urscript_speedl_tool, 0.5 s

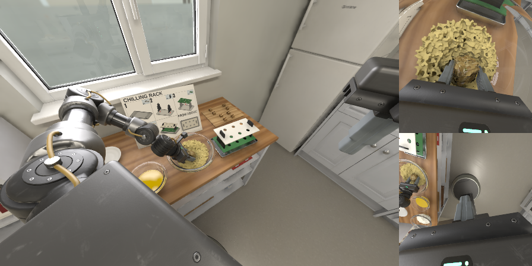R 253 173 142, 0 100 0, 82 0 -57, 0. L -49 608 420, 51 80 31, 52 0 -85, 46. Base. Head 34 46. Camera 643, 0 72 70, 100 0 0

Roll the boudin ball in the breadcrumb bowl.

speedl(in_tool([0.000, 0.000, 0.000, 0.00, 0.00, 0.00]), a=5) # right
rq_move(254) # right
speedl(in_tool([0.005, -0.007, 0.007, -0.01, -0.73, 0.00]), a=5) # left
rq_move(150) # left
set_base([0.000, 0.000, 0.000])
set_head([0.00, 0.00])
